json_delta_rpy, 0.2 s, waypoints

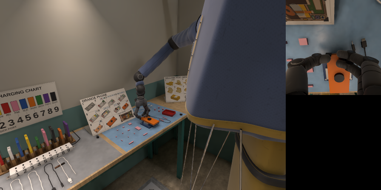R 559 -493 44, 0 0 -100, -57 -82 0, 15, tips 0 -19 158, 15 18 161, -15 18 160. Base. Camera 155 648 676, 30 -89 -33, -95 -30 -5

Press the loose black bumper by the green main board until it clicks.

{"arm": {"position": {"x": 0.1, "y": -1.6, "z": 7.5}, "rotation": {"roll": -0.4, "pitch": 0.1, "yaw": -0.2}, "grip": 0.11, "thumb": {"thumb_x": 0.0, "thumb_y": -2.4, "thumb_z": 3.6}, "index": {"index_x": 0.0, "index_y": -0.4, "index_z": -0.1}, "middle": {"middle_x": 0.0, "middle_y": 0.1, "middle_z": 0.2}}, "base": {"forward": 0.0, "left": -0.1, "turn_left": 0.0}}
